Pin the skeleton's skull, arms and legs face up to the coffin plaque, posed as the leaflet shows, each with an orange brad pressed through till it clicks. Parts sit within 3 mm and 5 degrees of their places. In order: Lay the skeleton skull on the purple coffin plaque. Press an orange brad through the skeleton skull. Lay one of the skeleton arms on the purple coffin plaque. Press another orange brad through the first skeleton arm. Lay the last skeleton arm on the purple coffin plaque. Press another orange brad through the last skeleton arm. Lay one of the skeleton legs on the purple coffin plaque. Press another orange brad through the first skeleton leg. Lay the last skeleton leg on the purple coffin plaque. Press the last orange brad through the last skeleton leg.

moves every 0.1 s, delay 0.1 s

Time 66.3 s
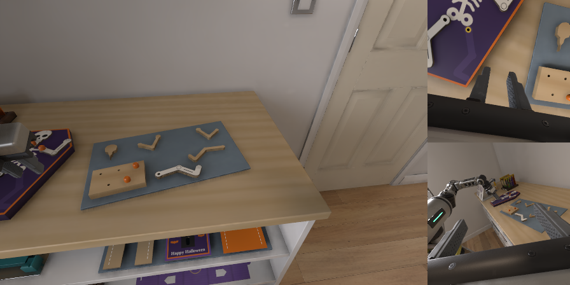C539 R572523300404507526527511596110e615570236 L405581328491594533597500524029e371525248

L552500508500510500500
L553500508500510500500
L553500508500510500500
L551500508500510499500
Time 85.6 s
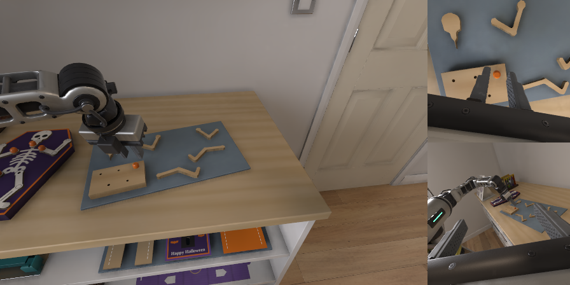C539 R572523300404507526527511596110e615570236 L451586345502594534600500493028e387532291

hold
L500508500
L500515500
L500517500
L500514500
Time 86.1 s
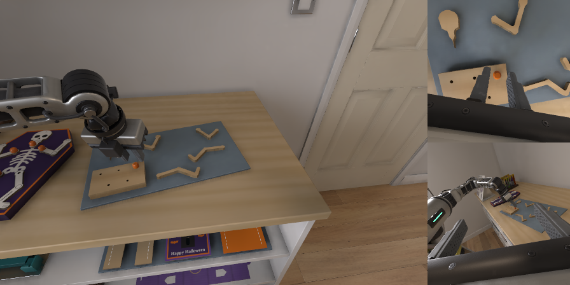C539 R572523300404507526527511596110e615570236 L451590345502594534600500493028e387533291

L499509499
L499504500
L500501500
hold
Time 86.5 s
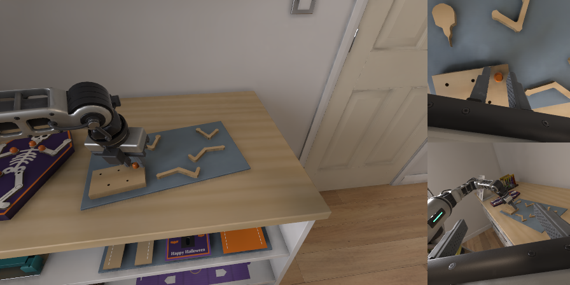C539 R572523300404507526527511596110e615570236 L450594345502594534600500493028e387534291

L500500500500500500472
hold
hold
hold
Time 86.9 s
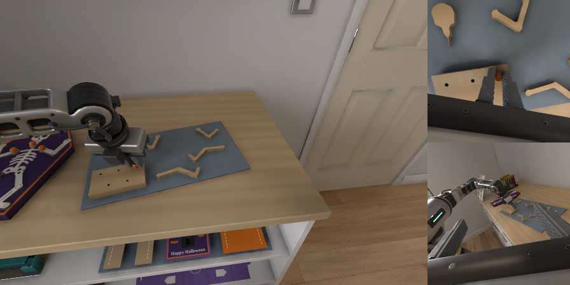C539 R572523300404507526527511596110e615570236 L450594345502594534600500493013e387534291

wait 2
L500492500
L499484500
L495478500
L488475499500499500500
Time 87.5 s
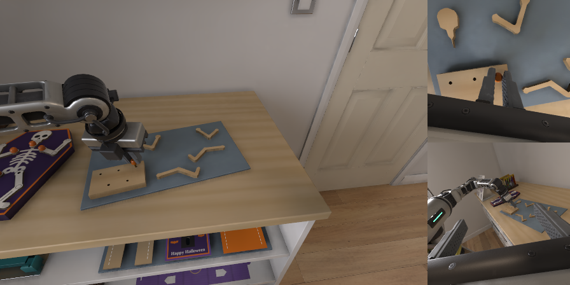C539 R572523300404507526527511596110e614570236 L450591345502594534600500493013e387533291

L473479498500494500500
L458487497500488500500
L449495496500485500500
L446499495500485501500
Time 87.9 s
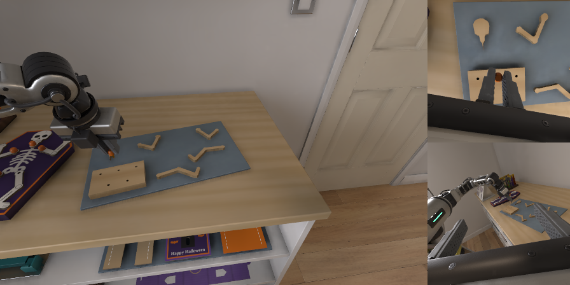C539 R572523300404507526527511596110e615570236 L436582344499594534600499505013e381532283

L445500495500485501500
L444500496500485500500
L444500496500485500500
L445500495500486500500
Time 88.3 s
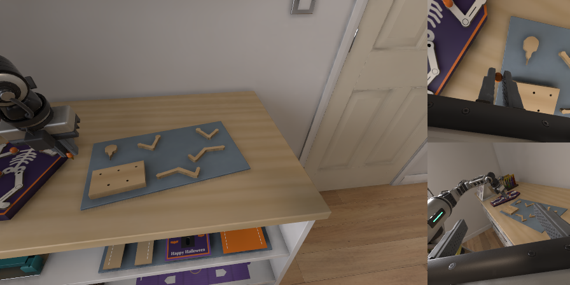C539 R572523300404507526527511596110e614570236 L412582343491594533596499528013e374533269

L445500495500486501500
L446501496500486501500e496503481
L452505496500486500500e497504486
Re500501501 L461508496500488500500e498503490
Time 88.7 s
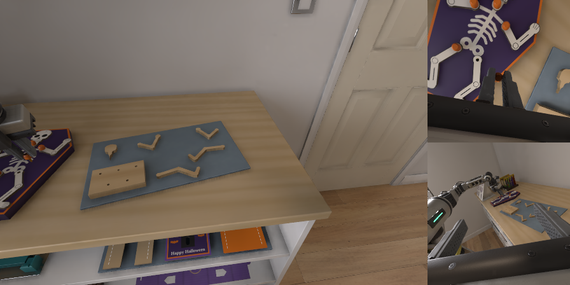C539 R572522300404507526527511596110e615570236 L389581341484594530588500547013e371532258

L475512497500492501500
L488514499
L496510500500499500500
L499504500
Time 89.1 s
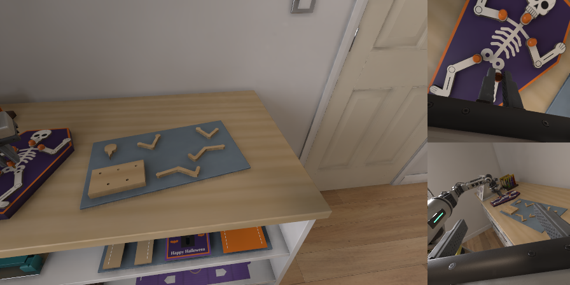C539 R572522300404507526527511596110e615570236 L379587340481594528583500556013e371533255

hold
hold
hold
L500503500
L500505500
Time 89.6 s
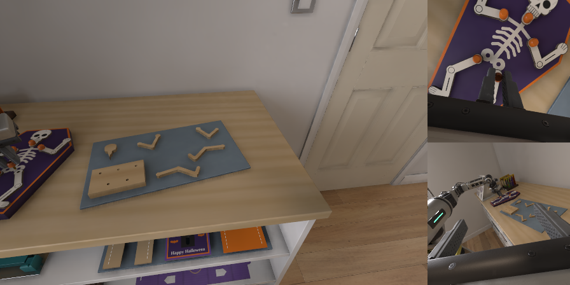C539 R572522300404507526527511596110e615570236 L379587340481594528583500556013e371533255

L500505500
L500503500
L500503500
L500504500
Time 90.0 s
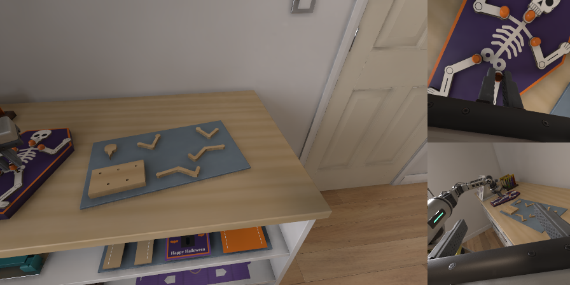C539 R572522300404507526527511596110e615570237 L379589340481594528583500556013e371533255

L500506501
L500507500
L500507500
L500508500
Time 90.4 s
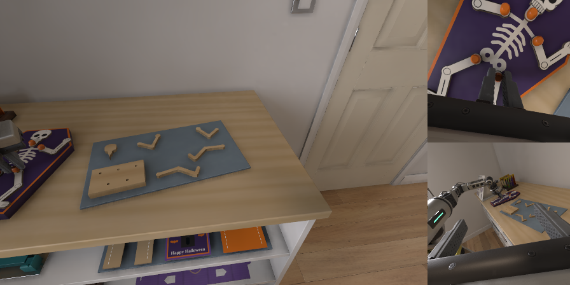C539 R572522300404507526527511596110e615570237 L379592340481594528583500556013e371533256

L500507500
L500509500
L499511500
L499512500
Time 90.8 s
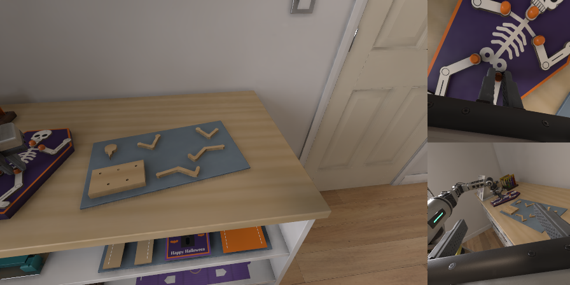C539 R572522300404507526527511596110e614570237 L379593341481594529583500556013e371533256

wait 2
L499508500
L499504500
L499501500
L499499501
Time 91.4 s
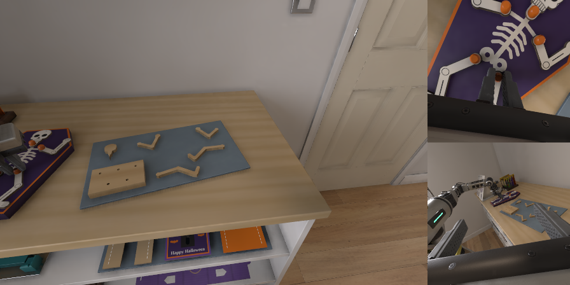C539 R572522300404507526527511596110e614570237 L379593341481594529583500556013e371533256

L499498501
hold
hold
L500498500500500501512
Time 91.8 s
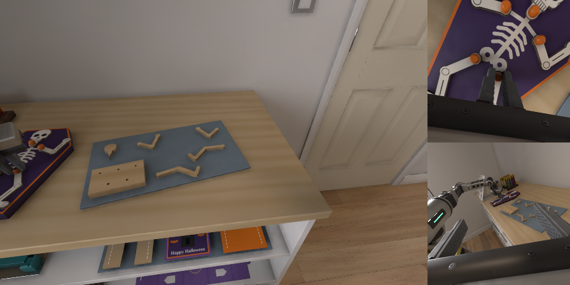C539 R572522300404507526527511596110e615570237 L379593340481594528583500556013e371533256

hold
hold
hold
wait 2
L499491501
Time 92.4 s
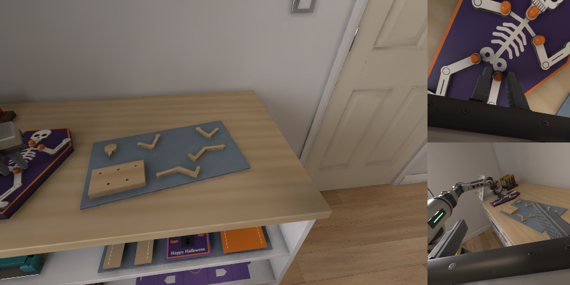C539 R572522300404507526527511596110e615570236 L379592340481594528583501556025e371533256

L498480502500500500540
L496468505500500500540
L494459507500500500540
L493453509500500500540
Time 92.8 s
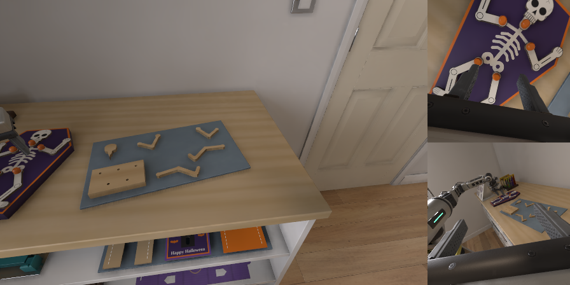C539 R572522300404507526527511596110e615570237 L378582342481594528583500556074e371533256

L492450509500500500537
L493452509
L494457508
L495468506
